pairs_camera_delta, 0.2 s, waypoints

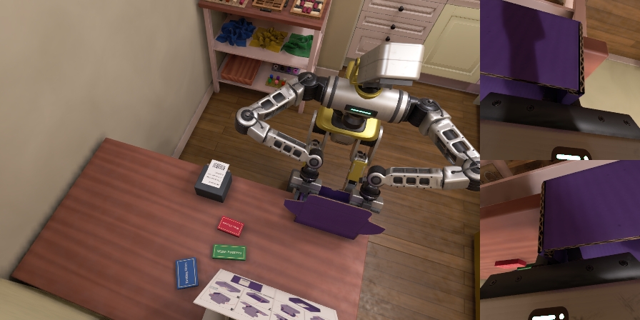R 233 170 1258, -19 85 50, 94 30 -15, 20. L 450 234 1217, -14 85 51, 94 27 -19, 9. Base. Camera 2059, -3 -51 -86

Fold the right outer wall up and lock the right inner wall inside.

R: position x=-5 y=+9 z=+19 rotation rx=+1.0 ry=-0.3 rz=+1.0 grip=-2 | L: position x=+0 y=+0 z=+2 rotation rx=-0.2 ry=+0.0 rz=+0.6 grip=-9 | base forward=+0 left=+0 turn_left=+0.0
